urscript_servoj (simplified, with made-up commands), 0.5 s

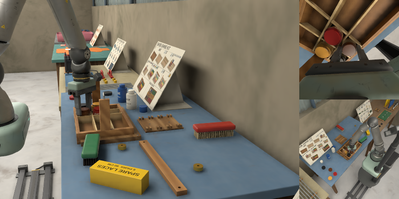R joints 0 21 25 138 -22 25 89, 346 130 54, 0 0 -100, -71 -71 0, 48. Torso joints 517. Base. Camera 286 -1065 441, 26 92 -28, 96 -27 0
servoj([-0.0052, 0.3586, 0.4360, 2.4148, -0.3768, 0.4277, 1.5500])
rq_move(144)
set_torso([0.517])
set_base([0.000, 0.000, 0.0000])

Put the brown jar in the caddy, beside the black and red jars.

servoj([-0.0049, 0.3610, 0.4344, 2.4157, -0.3781, 0.4236, 1.5507])
rq_move(110)
